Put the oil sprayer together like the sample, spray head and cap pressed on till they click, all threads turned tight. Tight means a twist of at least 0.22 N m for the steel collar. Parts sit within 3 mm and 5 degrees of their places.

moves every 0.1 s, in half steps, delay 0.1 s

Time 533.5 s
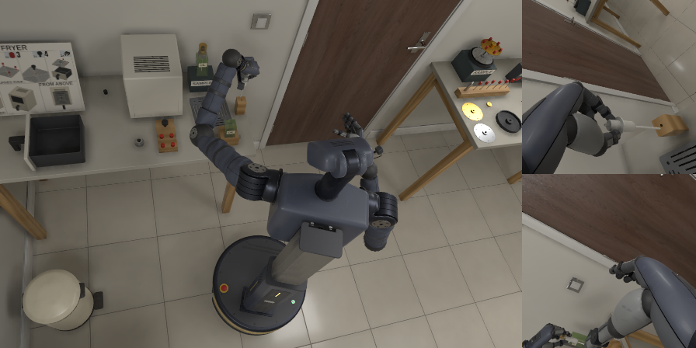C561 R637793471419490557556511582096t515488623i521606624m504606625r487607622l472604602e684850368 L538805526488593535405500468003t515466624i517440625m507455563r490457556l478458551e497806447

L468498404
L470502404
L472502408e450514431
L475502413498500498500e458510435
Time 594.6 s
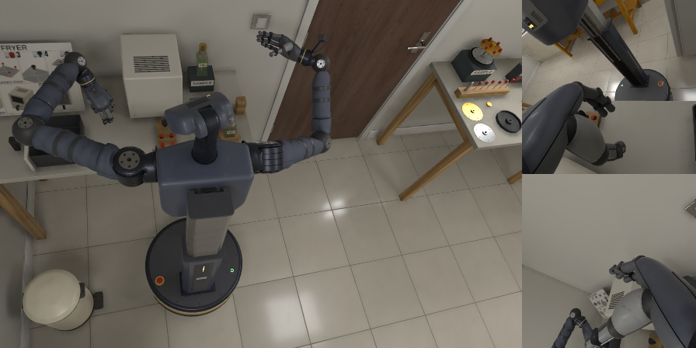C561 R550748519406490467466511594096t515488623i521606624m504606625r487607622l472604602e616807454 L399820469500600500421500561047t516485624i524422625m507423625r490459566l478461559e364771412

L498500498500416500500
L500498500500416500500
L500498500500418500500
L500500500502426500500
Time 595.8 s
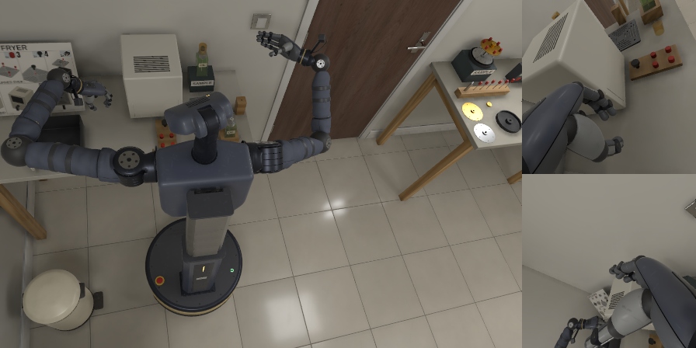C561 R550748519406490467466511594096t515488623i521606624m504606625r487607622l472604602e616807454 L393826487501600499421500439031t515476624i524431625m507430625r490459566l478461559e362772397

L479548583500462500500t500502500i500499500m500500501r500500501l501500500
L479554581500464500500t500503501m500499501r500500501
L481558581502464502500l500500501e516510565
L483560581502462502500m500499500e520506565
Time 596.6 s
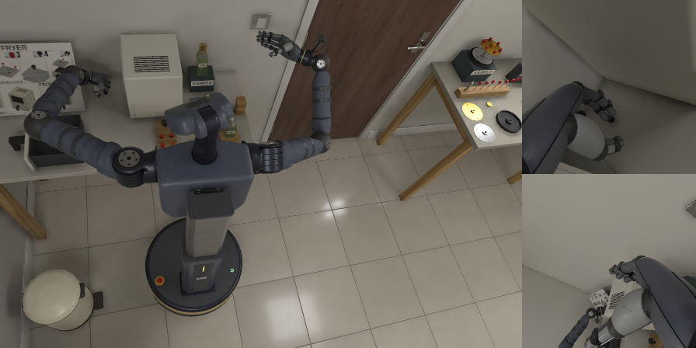C561 R550748519406490467466511594096t515488623i521606624m504606625r487607622l472604602e616807454 L385849522501600499466500406031t515476625i524430625m506430626r490459566l478461560e369778425

L484554569500468502500
L489542555500474502500
L492528537500482502500
L495512518
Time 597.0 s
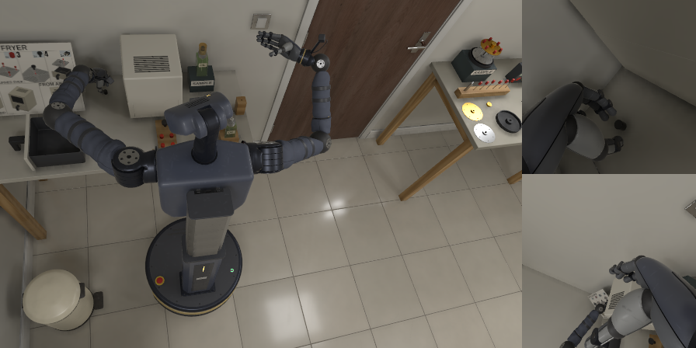C561 R550748519406490467466511594096t515488623i521606624m504606625r487607622l472604602e616807454 L382860537501600499489500401031t515476625i524430625m506430626r490459566l478461560e378784439

hold
hold
hold
L500510500502498500500t500498500i500502501m500502500
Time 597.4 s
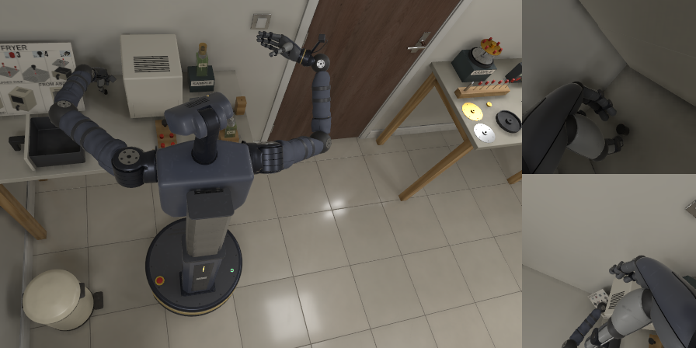C561 R550748519406490467466511594096t515488623i521606624m504606625r487607622l472604602e616807454 L381862539500600500493500400031t515476625i524430625m506430626r490459566l478461560e380785441

L500522498t500495499i500500501m500502499r500500499l501500499
L502528498t500498500i500502500m500502500l501500500e506508506
L502526498
L502522498
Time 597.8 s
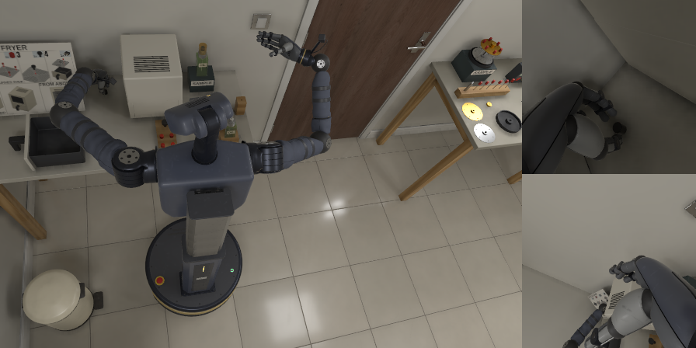C561 R550748519406490467466511594096t515488623i521606624m504606625r487607622l472604602e616807454 L381866539500600500493500400026t515473624i524431626m506432625r490459566l479461559e381786442

L500518498
L500510500
hold
hold
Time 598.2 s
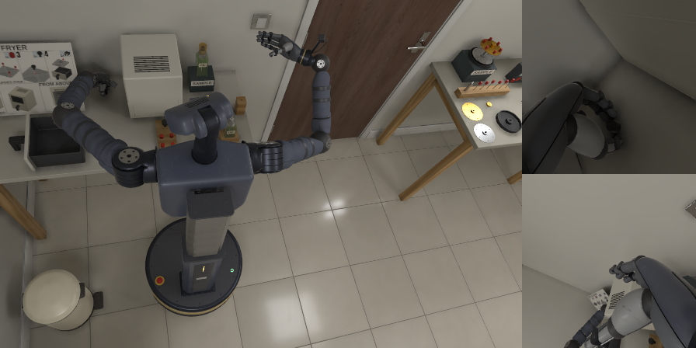C561 R550748519406490467466511594096t515488623i521606624m504606625r487607622l472604602e616807454 L381870539500600500493500400027t515474625i524432625m506432625r490459566l479461560e382788442

Lt500495500i500504500m500505500
Li500511500m500511500
Lt500495500m500506500
Lt500495500i500505500m500505500
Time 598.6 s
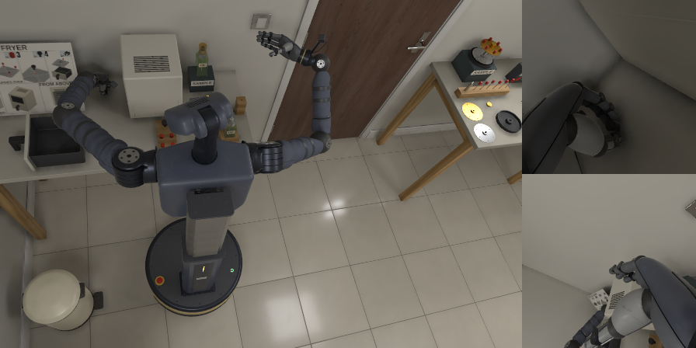C561 R550748519406490467466511594096t515488623i521606624m504606625r487607622l472604602e616807454 L382870539500600500493500400015t515470625i524439626m506440626r490459566l479461560e382788442

Lt500499500
Lt500495498i499502499m500503499l500500499
Lt501490496i499505498m500505497r500500497l500500497
Lt501490497
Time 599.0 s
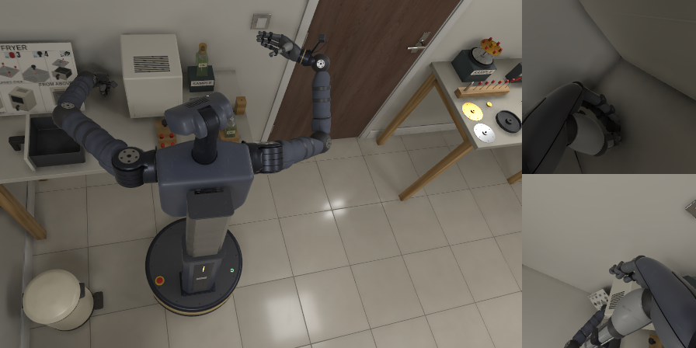C561 R550748519406490467466511594096t515488623i521606624m504606625r487607622l472604602e616807454 L381870539500600500493500400012t515469624i524442625m506442626r490459565l479461559e382788442

Lr500500497l501500497
Li499505499r500500497l501499498
Ll501499498
Lm499504499r500500497l500500498
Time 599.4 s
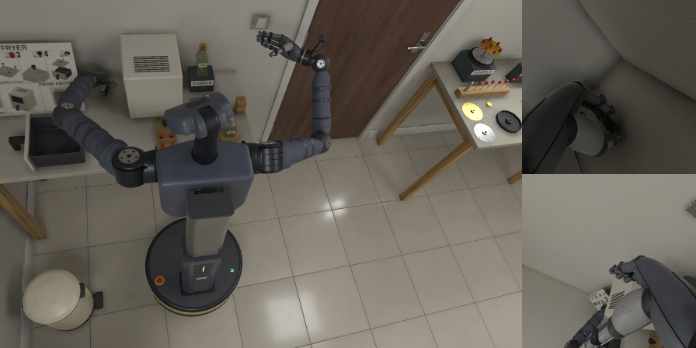C561 R550748519406490467466511594096t515488623i521606624m504606625r487607622l472604602e616807454 L381870539500600500493500400011t515468624i524442625m507442625r490460562l479460556e382788442

hold
L500494500r500499497l500500498
L500474498500508500500
L501452490500516500500
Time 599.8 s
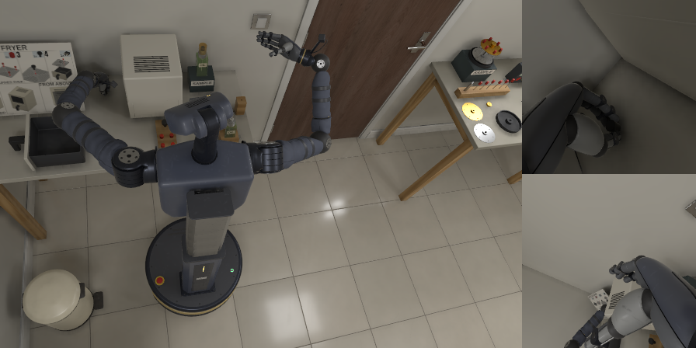C561 R550748519406490467466511594096t515488623i521606624m504606625r487607622l472604602e616807454 L382869539500600500493500400011t515468624i524442626m506442625r490459558l479460553e382788442

L510442463500526500500i499505498r499499498l500499499
L520442435500532500500
L525450414500534500500e449464423
L528456406500534498500t500489497i499506498m500505498r500499499l500499499
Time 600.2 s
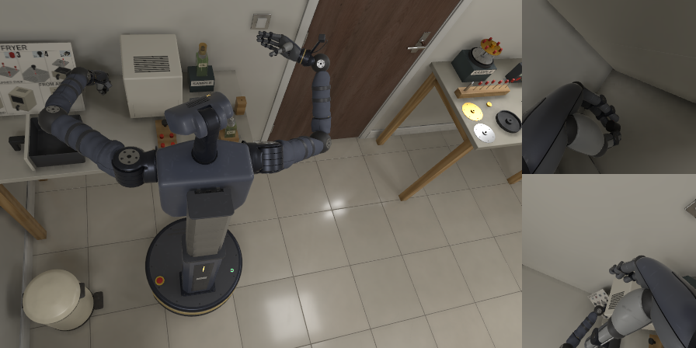C561 R550748519406490467466511594096t515488623i521606624m504606625r487607622l472604602e616807454 L384857529499600501473501404011t515468624i524442625m506442625r490458556l478459552e374783434

L530462400500534498500t500488497
L532464400498534500500t501487496m500506497
L532462402498534500500r500499500
L534460404498536498500i499507497
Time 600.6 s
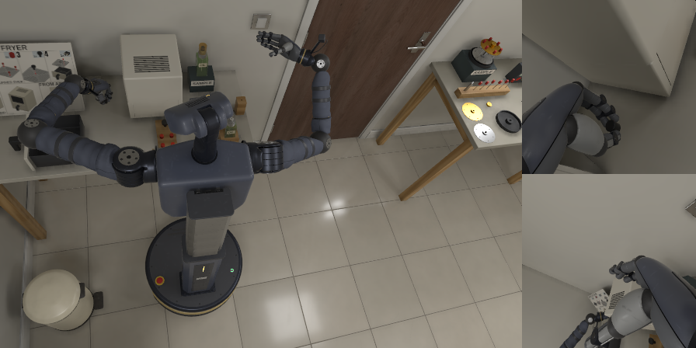C561 R550748519406490467466511594096t515488623i521606624m504606625r487607622l472604602e616806454 L390850511499600501453501412010t515467624i524442625m506442625r490457556l478458551e365778415

L538462407498536498500
L547464413498538498500
L555466422498538498500
L562468434498538498500
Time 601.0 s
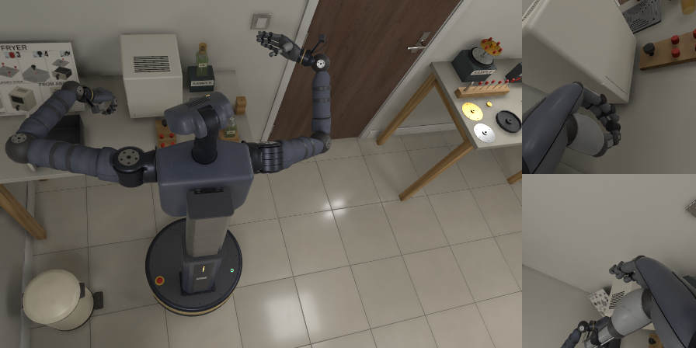C561 R550748519406490467466511594096t515488623i521606624m504606625r487607622l472604602e616806454 L400841489500600501429501430010t515467624i524443625m506442625r490457556l478458551e362776400

L571472445498538500500
L577474457500538500500
Re502500500 L584476469500538498500t501490497i498505498m500505498e502490526
L591478478498538498500t501488497i498506499
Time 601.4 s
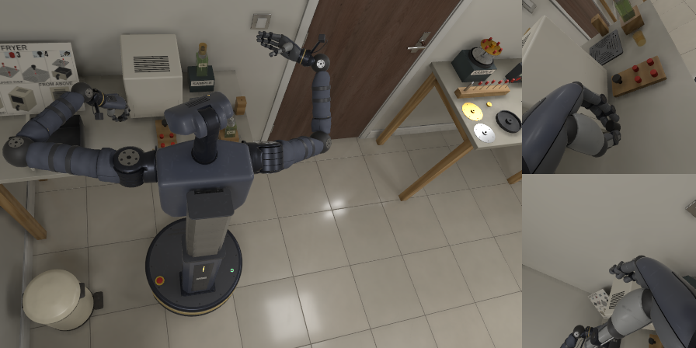C561 R550748519406490467466511594096t515488623i521606624m504606625r487607622l472604602e616806454 L415834478500600501412501452010t515467624i524443625m506442625r490457556l478458551e362775397

L598482490498536500500t501491498i499505499m500504499
L604486499498536500500
L607488509500536500500m500504498
L605490515500534498500e532494602
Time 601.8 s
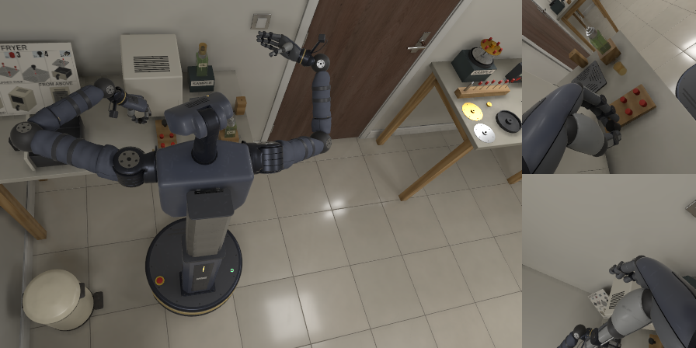C561 R550748519406490467466511594096t515488623i521606624m504606625r487607622l472604602e617806454 L436831476500600500402500478010t515468624i524442626m506442626r490457556l478458551e364774410

L605490519500532498500e542490602
L605490519500532498500e553496605
L605490517500534500500e560500600
L605490517500534500500t501490497m499505498e570498598
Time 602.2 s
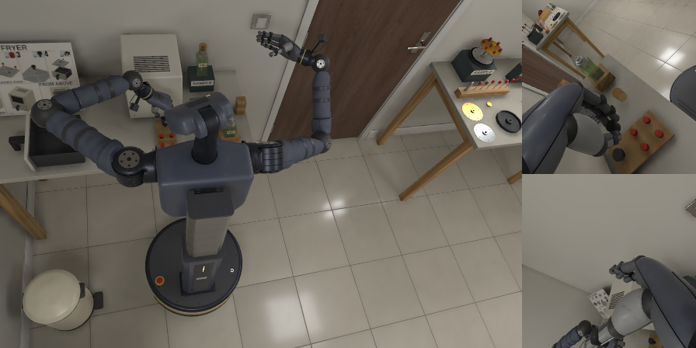C561 R550748519406490467466511594096t515488623i521606624m504606625r487607622l472604602e617806454 L459829481500600500400500503010t515468624i524442626m507442625r490457556l478458551e373772432

L607490517500532500500t501488497i498506498e576498591
L607490519502532498500t501487496i498507497m499506497e588498587
L605490517502532498500
L603490518500532500500
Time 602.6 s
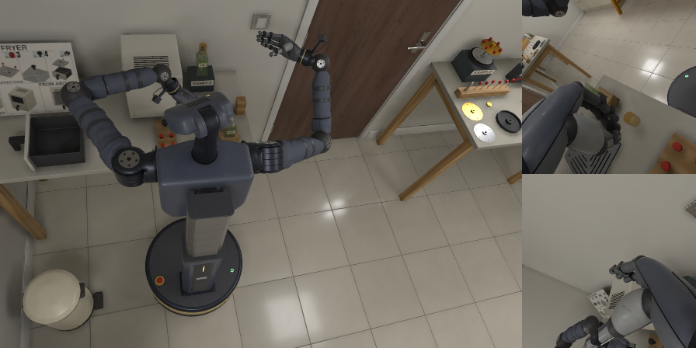C561 R550748519406490467466511594096t515488623i521606624m504606625r487607622l472604602e617806454 L482827485500600500404500528010t515467624i524442625m506442625r490457556l478458551e390772453

L605490517500534500500
L605492519500534500500e614506557
L605490517500532498500e617500547
L605490517502532500500e625500536
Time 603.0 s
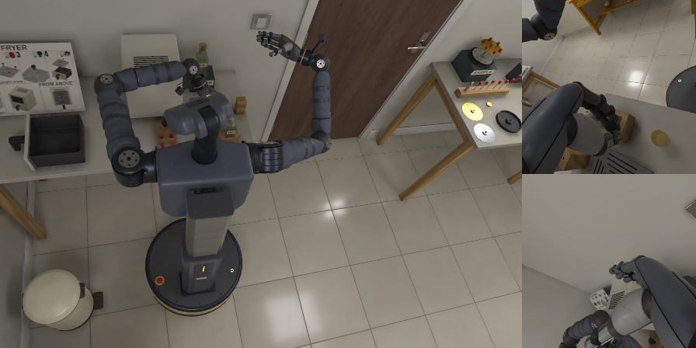C561 R550748519406490467466511594096t515488623i521606624m504606625r487607622l472604602e617806454 L505825489500600499414501551010t515467624i524442625m506443625r490457556l478458551e413774467

L601492516502532500500e626500526
L589496514500530500500
L561508510502518500500
L528520506502508498500
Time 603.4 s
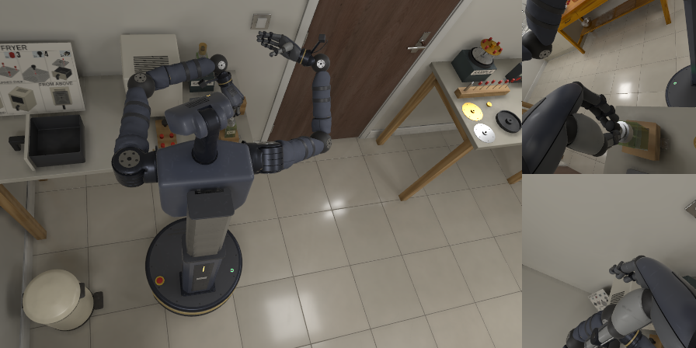C561 R550748519406490467466511594096t515488623i521606624m504606625r487607622l472604602e617806454 L526823492500600499428501569010t515467624i524442625m506443625r490457556l478458551e440774473

L506516504
L498506500
hold
hold
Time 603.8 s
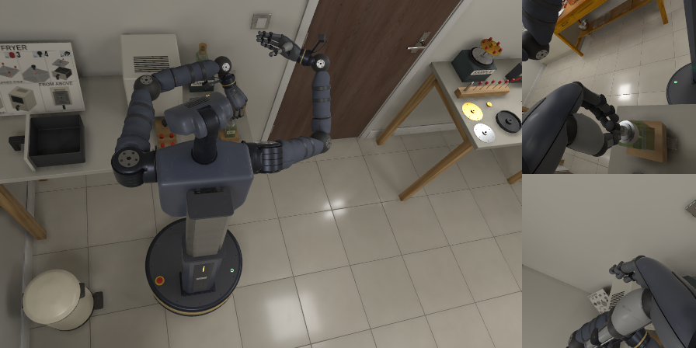C561 R550748519406490467466511594096t515488623i521606624m504606625r487607622l472604602e617806454 L528826492501600500429501570010t515467624i524442625m506443625r490457556l478458551e445776473

L500504500502498502500
L500506498504496502500
L498508498504496500500
L498508500504496500500
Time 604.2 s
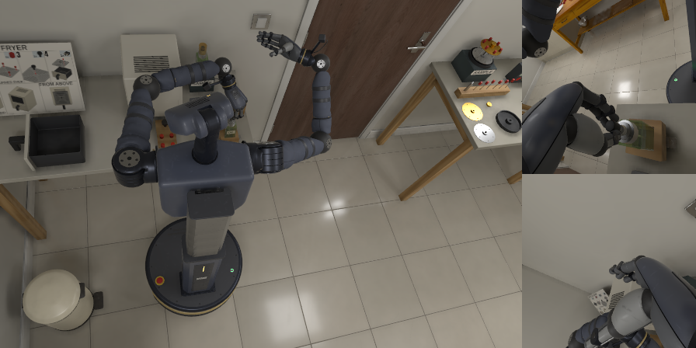C561 R550748519406490467466511594096t515488623i521606624m504606625r487607622l472604602e617806454 L528827492500600502427499569010t515467624i524442625m506443625r490457556l478458551e445776473

L498510500t500488496m500505498
L500510500
L500508500
L500504500t500490497i499506498m501504498
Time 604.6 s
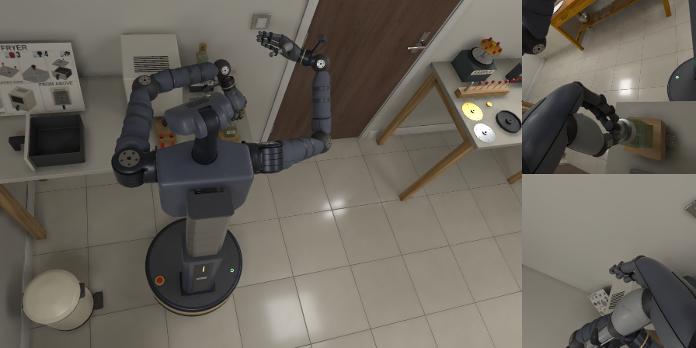C561 R550748519406490467466511594096t515488623i521606624m504606625r487607622l472604602e617806454 L528829492500600503427498568009t515467624i523443625m506442625r490457556l478458551e444777473

Lt500493498i499504499m501504499
hold
Lt501489497i499507498m499506498
L498498498t503476491i498513495m499512494r500501501l501501501
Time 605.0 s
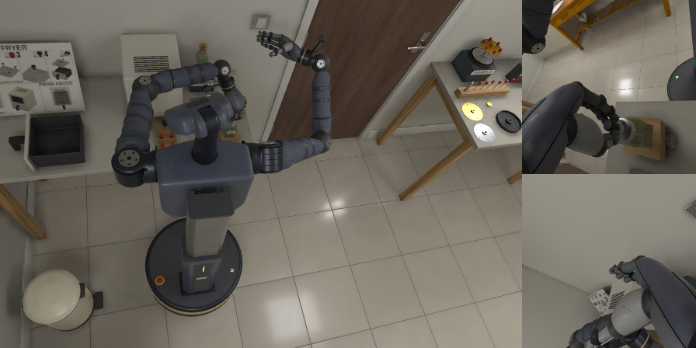C561 R550748519406490467466511594096t515488623i521606624m504606625r487607622l472604602e617806454 L528830493500600503427498568009t514467624i524443625m507442626r490457556l478458551e444777473

L494500498t506463482i496519491m498518490
L494508498t506462480i495520490m499519489
L498516498r500499499l500499500
L500520500t509465481i496522490m497513493l500499499
